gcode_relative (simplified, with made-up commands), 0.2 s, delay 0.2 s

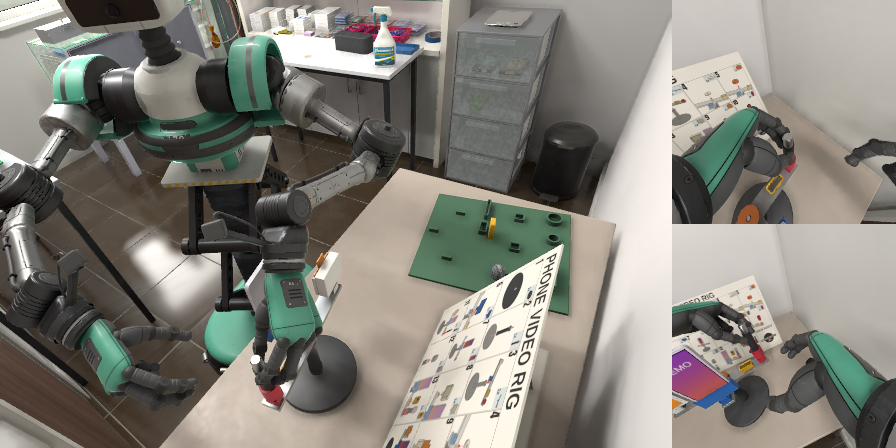R 609 163 212, -31 70 -64, 92 40 -1, 72, tips 14 3 124, 24 90 126, 6 91 125, -10 40 66, -21 39 60. L 624 293 226, 34 -45 -83, -80 -60 0, 11, tips 15 -35 124, 25 -61 126, 6 -61 125, -10 -43 56, -22 -41 51. Base. Camera 869 474 721, -72 -14 -68, -7 99 -12

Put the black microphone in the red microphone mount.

T2 G91 G1 X0.0 Y0.0 Z0.0 A0.0 B0.0 C0.0 S0.0
T2 M100 (index) -0.5 1.5 -0.4
T2 M100 (middle) -0.6 1.1 -1.2
